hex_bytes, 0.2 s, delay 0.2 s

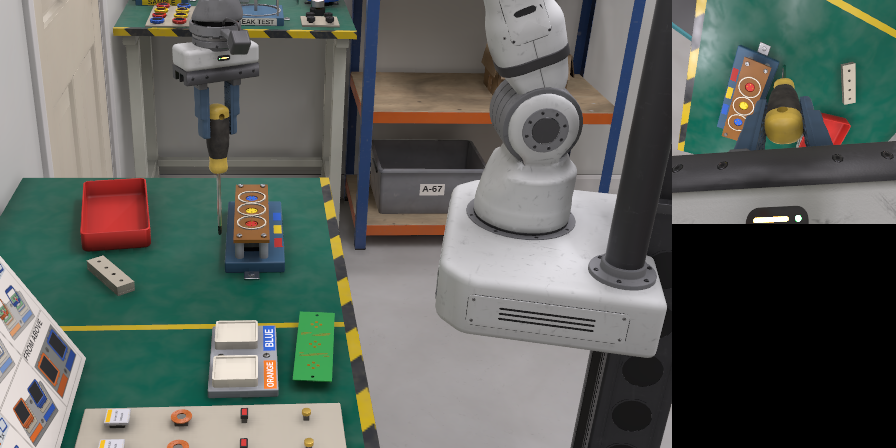R -153 444 1177, 0 100 -1, -84 -1 -54, 31. Base. Camera 691, 2 45 89, 100 -4 0

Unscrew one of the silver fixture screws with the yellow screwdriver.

78C6BE8428027F2BF4FFF800800800
